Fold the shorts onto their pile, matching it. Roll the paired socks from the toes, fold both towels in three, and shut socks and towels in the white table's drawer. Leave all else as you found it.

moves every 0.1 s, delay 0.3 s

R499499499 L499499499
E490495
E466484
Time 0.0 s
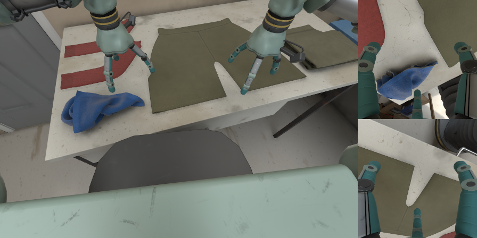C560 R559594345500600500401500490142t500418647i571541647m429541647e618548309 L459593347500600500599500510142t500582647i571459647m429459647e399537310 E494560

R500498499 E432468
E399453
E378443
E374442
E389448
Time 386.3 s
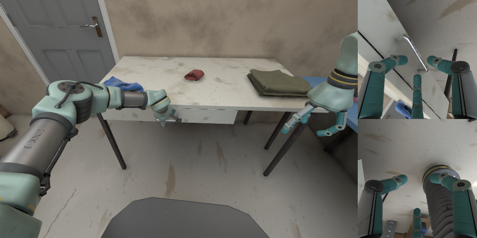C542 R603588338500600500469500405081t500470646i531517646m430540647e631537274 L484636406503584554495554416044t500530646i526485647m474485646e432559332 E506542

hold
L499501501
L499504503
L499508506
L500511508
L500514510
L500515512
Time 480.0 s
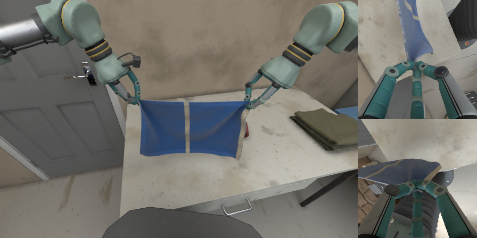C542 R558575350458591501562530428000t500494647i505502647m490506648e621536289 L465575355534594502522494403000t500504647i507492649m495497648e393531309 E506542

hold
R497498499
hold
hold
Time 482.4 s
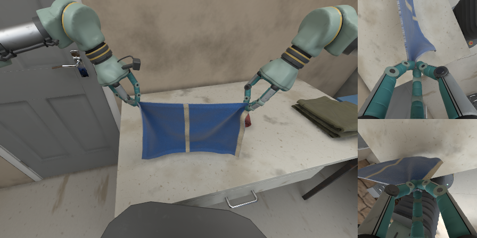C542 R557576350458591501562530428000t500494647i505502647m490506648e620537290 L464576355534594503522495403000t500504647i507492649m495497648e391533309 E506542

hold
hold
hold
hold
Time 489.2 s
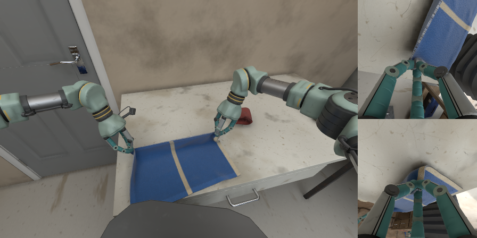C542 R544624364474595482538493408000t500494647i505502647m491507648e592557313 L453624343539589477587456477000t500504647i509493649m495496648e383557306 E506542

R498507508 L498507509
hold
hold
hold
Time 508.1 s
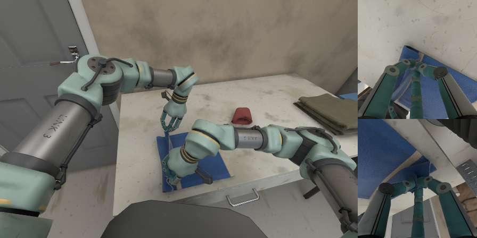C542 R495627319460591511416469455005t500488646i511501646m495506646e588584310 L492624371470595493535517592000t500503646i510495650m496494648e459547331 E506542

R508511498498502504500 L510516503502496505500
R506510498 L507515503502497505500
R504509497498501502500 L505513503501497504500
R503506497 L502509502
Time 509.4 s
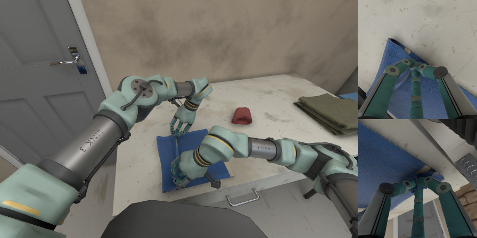C542 R501633320455589510417462459005t500488645i511501646m495506646e596590304 L499633372462592492525519595000t500502646i511494650m496494648e474557329 E506542

R507499499499499493500t500484502i518514502m479510502 L503499502502501495500t500522501i517489500m477489500
R508499500499500493500t500494500i509505501m491505501 L504499500502500495500t500509500i508495501m491495500
R508499500498500493500t500499500i502501500m498501500 L504498501502500495500t500503500m498499500
R508499500499500493500t500502500i499499500 L505498501502500495500
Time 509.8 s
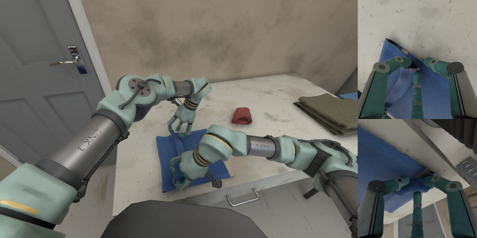C542 R503633319460591508415467460043t500469647i525515646m474515646e595588306 L500633374465594494526516595042t500528646i525486646m475485646e473556329 E506542

R508499500499499493500t500507499i492495498m508495498 L505498501501501495500
R509499499499498493500t500512496i485491495m515491495 L506499501501501494500
R509498499499498494500t500513496i484491494m516491494 L506499501501501494500i499500500m501500500
R510498499499498494500t500507498i492495497m508496497 L507499501501502493500
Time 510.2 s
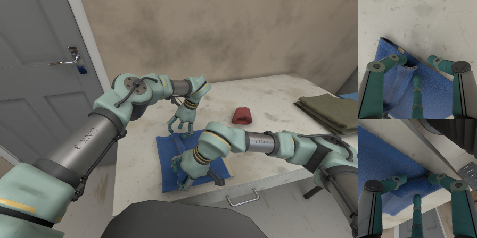C542 R505633319466594507413471460047t500469646i527516646m472516646e594585307 L502633375470595496527513595048t500531647i528484647m472484646e471556330 E506542

R510498499500498494500t500501501i500500501m501500501 L507498501501502493500
R511499500500498494500i503502503m497502503 L508497501501502493500
R511498500500498493500t500498502i504502503m496502503 L508497501501501493500
R511498501499498493500i503502502m497502502 L509497502502501493500
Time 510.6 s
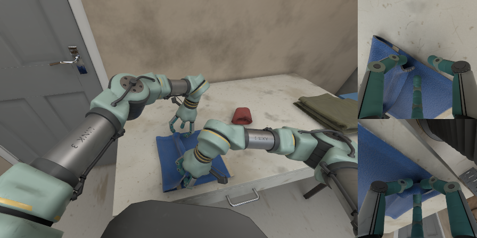C542 R509633319473596505412477458017t500481643i513508642m486508642e594581308 L504633376476597497530510595047t500531647i527484647m473484646e469556330 E506542

R511498501499498492500t500499501 L509497502502501493500
R512497501500495493500i502501501m498501501 L510496501501502493500
R513496501500491493500t500499501m498501501 L510495500501503493500
R514493501501487494500i502501501 L511493499501504493500
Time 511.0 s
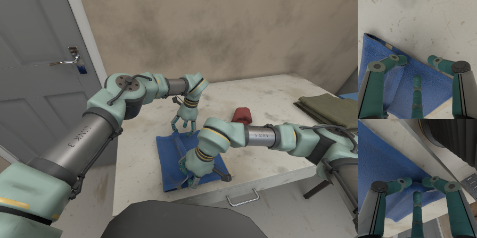C542 R512633319479598504412483457024t500479645i517510645m483510645e594579309 L507633376483598498531507595047t500531647i527484647m473484646e467556330 E506542

R514492501501485494500 L512491498501505493500
R514491501501484494500 L512489497501504493500
R513491502501483494500t500491500i508505501m492504501 L512489496501505494500
R513491502501482495500 L512489496501506494500
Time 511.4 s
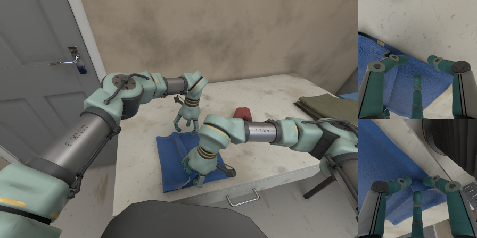C542 R517632320486599503416490447027t500478646i519511646m481511646e594573310 L511631377491600500535503594047t500531647i527484647m473484646e465555331 E506542

R513492502501481496500 L512489495501507495500
R513492503501479497500e505482499 L513489494502508496500
R513493503501478497500m499501500e505480499 L513489493502508496500
R512492503501477497500e505481499 L512489493502508497500
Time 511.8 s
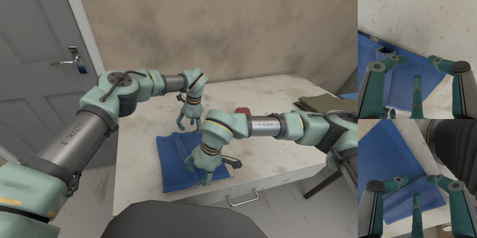C542 R522629321491600502427495432044t500470646i526515647m474515647e596567310 L516628376497600501541500591047t500531647i527484647m473484646e464554331 E506542

R512492503500477498500 L511490493502508497500
R511492503500477498500 L509491493501507497500
R512493504500477498500 L507493494501506498500
R511493503501477497500 L504495496
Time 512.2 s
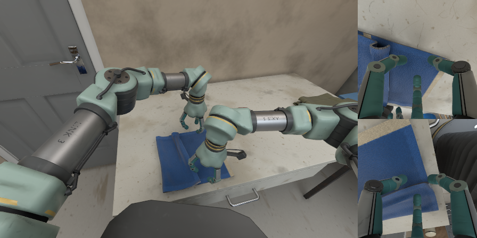C542 R526627322494600501445497416046t500469646i527516647m473515647e598561310 L520625375501600503549497587047t500531647i527484647m473484646e463552331 E506542

R510493504501477497500
R509493503501478497500
R509494503500480498500
R508495502500482498500
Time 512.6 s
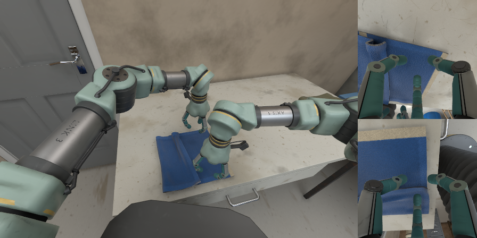C542 R529625323497600500467499405046t500469646i527516647m473515647e599557309 L522624374503600504553495585047t500531647i527484647m473484646e463551331 E506542

R507495502500485498500
R505496501501487499500
R503496501501490499500
hold
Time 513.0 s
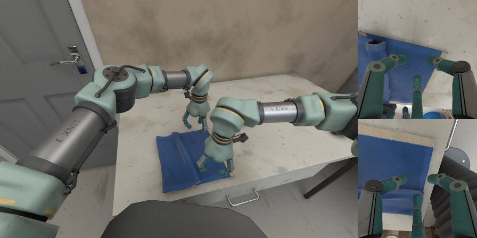C542 R532624324499600499487499401046t500469646i527516647m473515647e600553308 L522624373503600504553495585047t500531647i527484647m473484646e463551331 E506542

hold
hold
hold
hold
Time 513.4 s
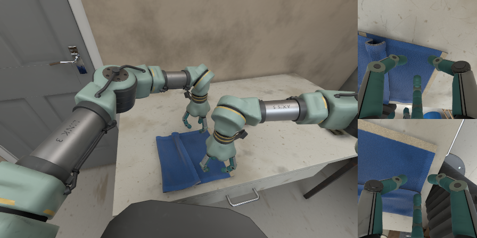C542 R533623325500600500496500400046t500469646i527516647m473515647e600552308 L522624373503600504553495585047t500531647i527484647m473484646e463551331 E506542

hold
hold
R498499499 L498498498
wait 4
L493499498498497499500
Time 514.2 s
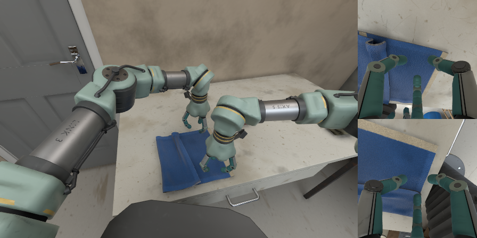C542 R533623325500600500496500400046t500469646i527516647m473515647e600552308 L522623373503600504553495585047t500531647i527484647m473484646e463551331 E506542

L486499498496494498500
L477499497493490497500
L472500497491488496500
L468500496489485496500
L467501496488484496500
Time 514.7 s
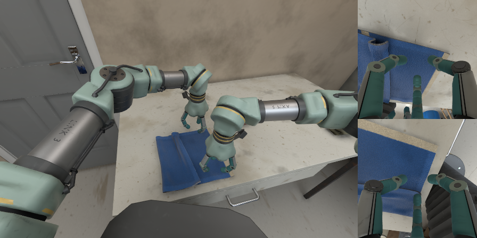C542 R533624325500600500496500400046t500469646i527516647m473515647e600552308 L519624373504600501549497587047t500531647i527484647m473484646e460551332 E506542

L465501496488483496500
L465501495488483496500
L467501495488483496500
L470502495488484496500
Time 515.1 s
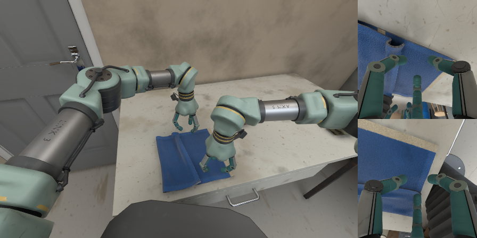C542 R533624325500600500496500400046t500469646i527516647m473515647e600552308 L509624372509599490534506594046t500531647i527484647m473484646e451553333 E506542

L475502496489486496500
L480503497490487497500
L486504497492489498500
L490507497493490500500
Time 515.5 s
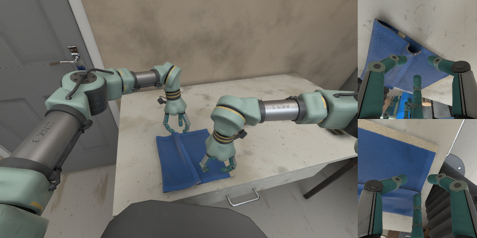C542 R533623325500600500496500400046t500469646i527516647m473515647e600552308 L501625371515597481519516597046t500531647i527484647m473484646e444555333 E506542

L493509496493492501500
L494512496494492501500
L496513496494493501500
L497514495495494501500
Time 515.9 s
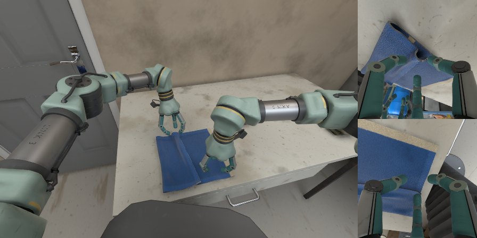C542 R533623325500600500496500400046t500469646i527516647m473515647e600552308 L496627370519594473507526596046t500531647i527484647m473484646e440558332 E506542

L498512495496495501500
L499509494
L499505493
L500502492499499500500
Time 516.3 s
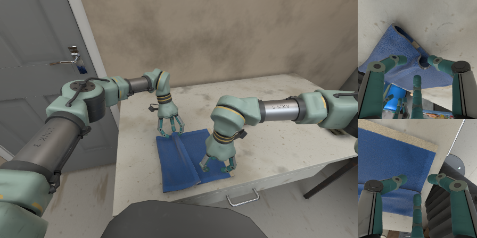C542 R533624325500600500496500400046t500469646i527516647m473515647e600552308 L495631369520593469500531595046t500531647i527484647m473484646e441561332 E506542

L501500491
L502500489
L502500489
L503499488
